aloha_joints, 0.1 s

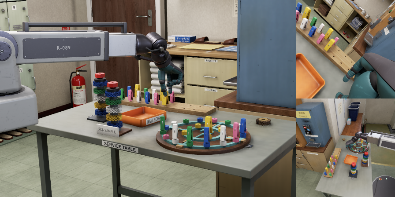R joints 7 86 92 19 -53 -34, 715 -14 122, 0 -1 -100, 94 34 0, 10, tips 15 27 122, 15 68 122, 6 36 87, -8 31 78, -18 33 70. Torso joints 666. Base. Camera -477 -1365 542, 61 75 -24, 77 -63 -3
[0.114, 1.496, 0.092, 0.335, -0.932, -0.589, 0.11, 0.015, 0.027, 0.122, 0.015, 0.068, 0.122, 0.006, 0.036, 0.087, -0.008, 0.031, 0.078, -0.018, 0.033, 0.070, 0.666, 0.000, 0.000, 0.000]

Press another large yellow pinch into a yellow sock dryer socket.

[0.037, 1.495, 0.120, 0.282, -0.900, -0.477, 0.11, 0.015, 0.027, 0.122, 0.015, 0.068, 0.123, 0.006, 0.036, 0.086, -0.008, 0.031, 0.078, -0.018, 0.033, 0.070, 0.666, 0.000, 0.000, 0.000]
